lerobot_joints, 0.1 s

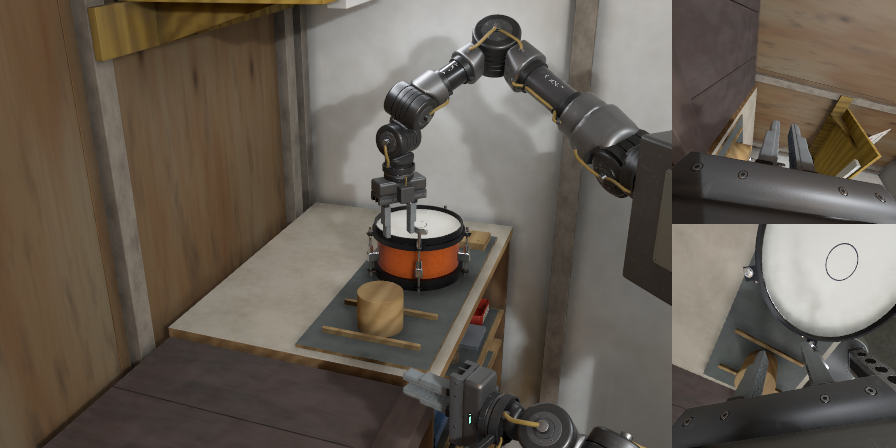R joints -19 121 -1 107 -60 22 27, 387 -582 173, 0 0 -100, -100 -1 0, 46. L joints 45 24 -53 100 -17 -9 142, 619 -35 189, 51 -86 -2, 1 -1 100, 14. Torso joints 690. Camera 1016 765 821, -31 -87 -39, -94 35 -3
{"right_j1.pos": -18.7, "right_j2.pos": 121.0, "right_j3.pos": -1.2, "right_j4.pos": 106.6, "right_j5.pos": -60.3, "right_j6.pos": 21.7, "right_j7.pos": 26.6, "right_grip.pos": 42, "left_j1.pos": 45.0, "left_j2.pos": 23.7, "left_j3.pos": -53.2, "left_j4.pos": 99.7, "left_j5.pos": -16.7, "left_j6.pos": -8.8, "left_j7.pos": 142.5, "left_grip.pos": 12, "t1.pos": 690.0}

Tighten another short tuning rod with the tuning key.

{"right_j1.pos": -16.5, "right_j2.pos": 119.9, "right_j3.pos": -4.1, "right_j4.pos": 104.0, "right_j5.pos": -60.9, "right_j6.pos": 22.5, "right_j7.pos": 21.9, "right_grip.pos": 42, "left_j1.pos": 45.0, "left_j2.pos": 23.7, "left_j3.pos": -53.2, "left_j4.pos": 99.5, "left_j5.pos": -16.7, "left_j6.pos": -8.6, "left_j7.pos": 142.5, "left_grip.pos": 12, "t1.pos": 690.1}
